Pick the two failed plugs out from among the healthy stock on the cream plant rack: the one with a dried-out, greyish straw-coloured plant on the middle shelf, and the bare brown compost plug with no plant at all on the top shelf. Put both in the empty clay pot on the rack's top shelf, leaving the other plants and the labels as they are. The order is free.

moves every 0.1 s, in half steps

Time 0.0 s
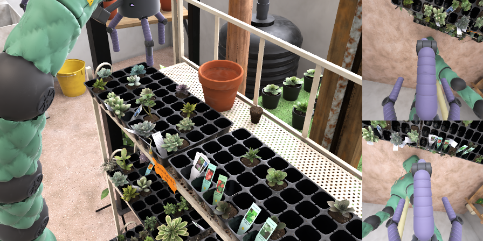C536 R478592438500600500598500480102e439570370 L409601503500600500598500480102e353582450

R496496498500500500462 L496498498
R501502502
R508508509502500499500
R523522524502502496500
R540538539506502494500
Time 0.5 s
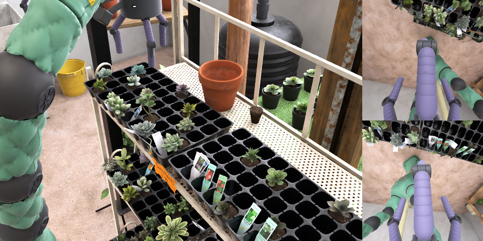C536 R479593440500600501598500480092e439570371 L409601503500600500598500480102e354582450

R558554557507504492500
R572568570508504491500
R581576578508504491500
R586580583510504490500
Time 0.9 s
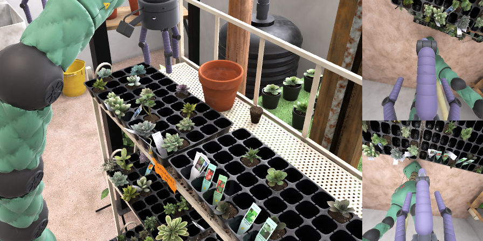C536 R490603450504600504598497478064e441570378 L409601503500600500598500480102e354582450

R588582583510504490500
R588582583512504489500
R588582583511504487500
R588582586511504487500
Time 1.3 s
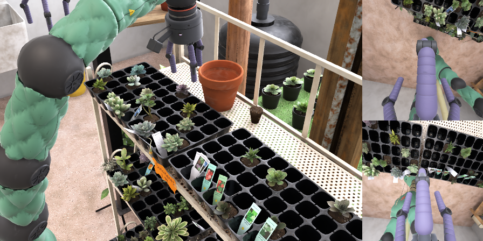C536 R504617463509599509597493476064e447572388 L409601503500600500598500480102e353582450

R588580586511504487500
R588580586512504489500
R589580585512504489500
R589582585512504489500
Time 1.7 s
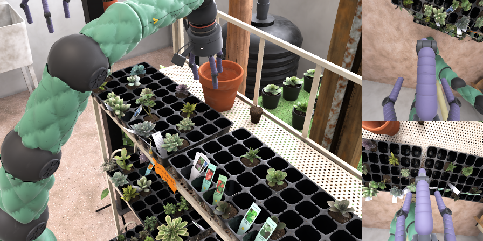C536 R519630477515598514596490473064e455577400 L409601503500600500598500480102e353582450

R589582585511504487500
R588582586511504487500
R588580586511504487500
R588580586512504489500
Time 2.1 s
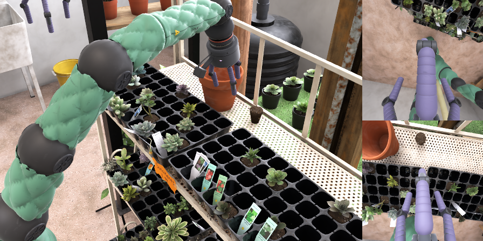C536 R533644491521596519594486470064e463586412 L409601503500600500598500480102e353582450

R588580586512504489500
R588580586512506489500
R582576580510506490500
R575568575510504490500
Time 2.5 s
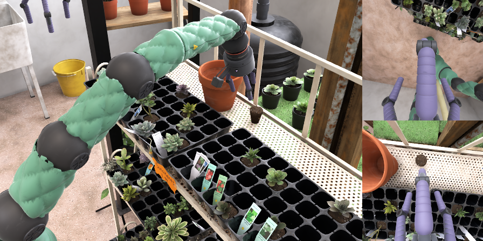C536 R548657505526594523593483467064e472600425 L409601503500600500598500480102e353582450

R561554560508502491500
R545538543507502492500
R526522526
hold
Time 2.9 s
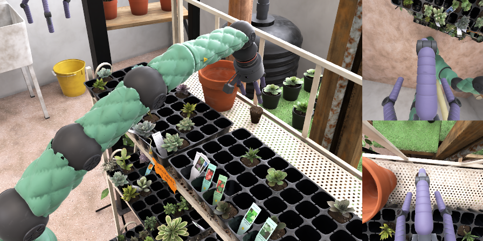C536 R556665513530592526592480465064e476612434 L409601503500600500598500480102e353581450

hold
hold
R497496499502500499500
hold
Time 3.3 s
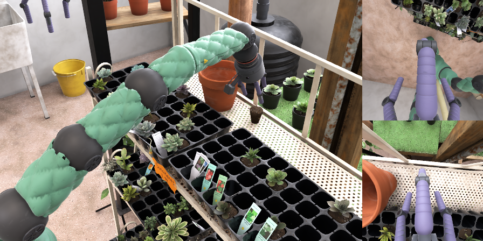C536 R557666514530591527591480465064e477613435 L409601503500600500598500480102e353582450

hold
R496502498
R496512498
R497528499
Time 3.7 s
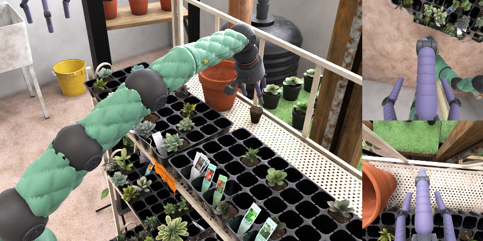C536 R557667514530591527591480465064e477613435 L409601503500600500598500480102e353582450

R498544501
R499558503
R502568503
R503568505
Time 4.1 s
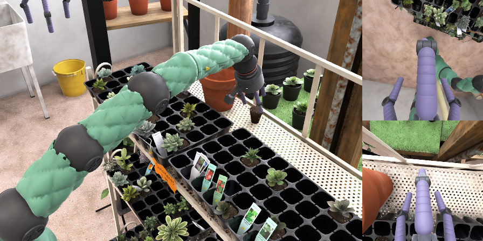C536 R558676515530591527592480465064e478615435 L409601503500600500598500480102e353582450

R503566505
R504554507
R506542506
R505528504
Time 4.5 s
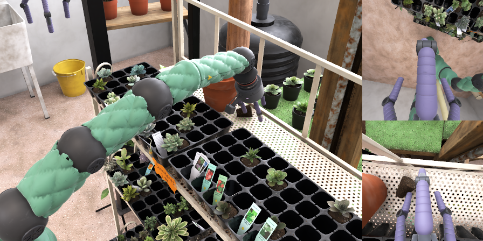C536 R559686516530591527592480465064e479620437 L409601503500600500598500480102e353582450

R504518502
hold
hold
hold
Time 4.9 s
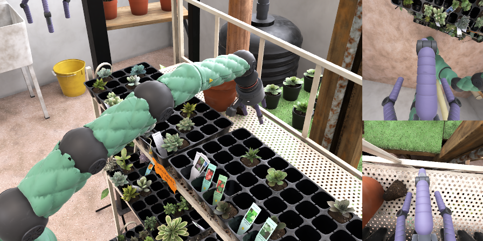C536 R560688517530591527591480465064e480622437 L409601503500600500598500480102e353582450

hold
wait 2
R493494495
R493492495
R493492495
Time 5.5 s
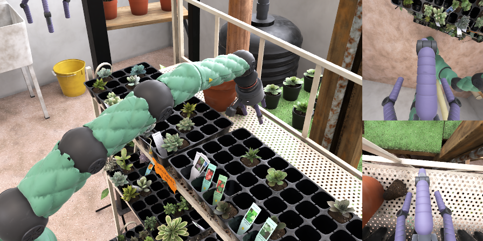C536 R559687516530591527591480465064e480622437 L409601503500600500598500480102e353582450

hold
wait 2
R495492496502496499493
R494490497503490498500
R493484495505482497500
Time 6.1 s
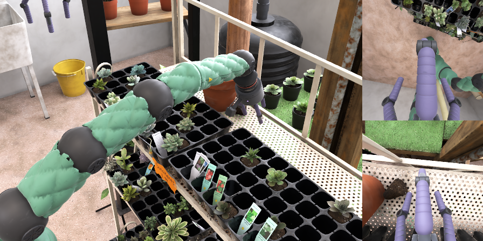C536 R559687516530591528592480466064e479620436 L409601503500600500598500480102e353582450

R492480493505472497500
R491476492508462498500
R491470492510456497500
R487472493511452496500
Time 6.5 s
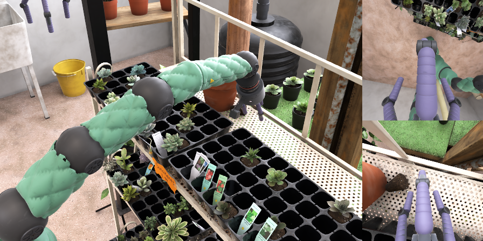C536 R558684516526590536596479483057e480617432 L409601503500600500598500480102e353582450

R485470494513450495500
R485476497513448495500
R482480501513448495500
R479490507511448496500
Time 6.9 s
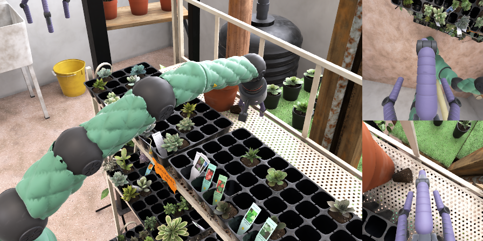C536 R556681515516586548597477508057e481614428 L409601503500600500598500480102e353582450

R476496511511448496500
R472500516511448496500
R472502516511448496500
R473502517513452495500
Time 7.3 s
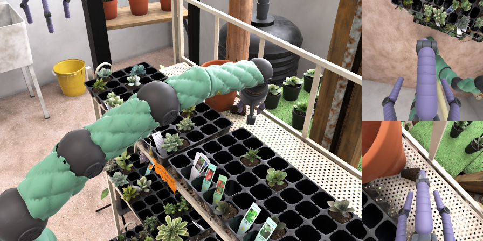C536 R553681518503583556590474533057e484618428 L409601503500600500598500480102e353582450

R473506517512454498500
R477512520510462497500
R478520522508470498500
R483528523
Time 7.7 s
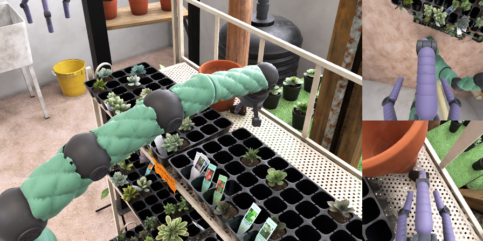C536 R550683521492580560580470551057e486625430 L409601503500600500598500480102e353582450

R486532524502490499500
R489528522502496499500
R491524517
R493516511
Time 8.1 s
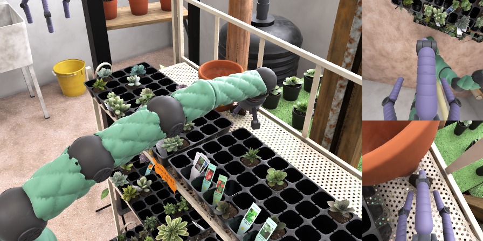C536 R548689525489579560578469555057e486630434 L409601503500600500598500480102e353582450

R495510507
R495504503
hold
hold
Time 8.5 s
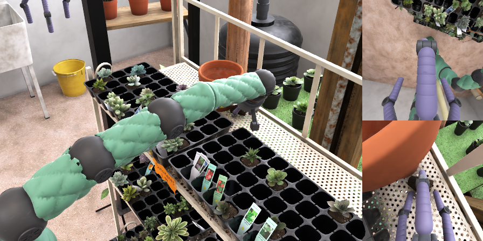C536 R548690526489579561578469554057e486632434 L409601503500600500598500480102e353582450

hold
R496496498500500500477
hold
hold
hold
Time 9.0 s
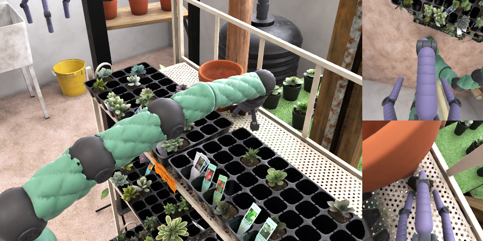C536 R548691527489579560578469554048e486633435 L409601503500600500598500480102e353582450

hold
R494496497
hold
hold
